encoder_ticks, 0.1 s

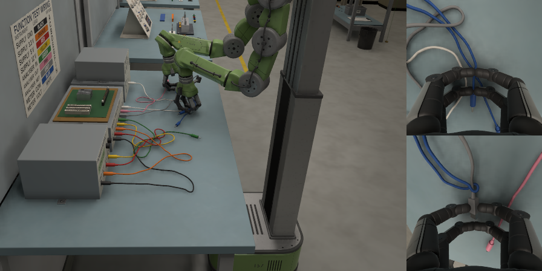R joints 4 -7 26 79 117 142 113, 406 -250 6, -21 -11 -97, 97 10 -22, 10, tips 19 -13 130, 18 13 131, -18 5 130, -18 -5 130. L joints -32 1 0 101 141 130 122, 351 -12 -1, -10 -11 -99, -72 70 0, 0, tips 18 7 131, 18 -6 131, -18 -9 128, -18 7 128. Torso joints 819. Base. Camera 411 1590 781, -7 -87 -49, -100 5 5
2090,1972,2348,2942,3381,3660,3332,10,19,-13,130,18,13,131,-18,5,130,-18,-5,130,1687,2058,2050,3199,3653,3531,3439,0,18,7,131,18,-6,131,-18,-9,128,-18,7,128,819,0,0,2048

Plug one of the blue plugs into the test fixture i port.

2085,1973,2341,2943,3385,3648,3343,0,18,9,113,16,-18,108,-18,-23,105,-18,24,104,1686,2058,2051,3198,3651,3538,3435,0,18,-14,113,18,25,102,-18,19,106,-18,-20,105,818,0,0,2048
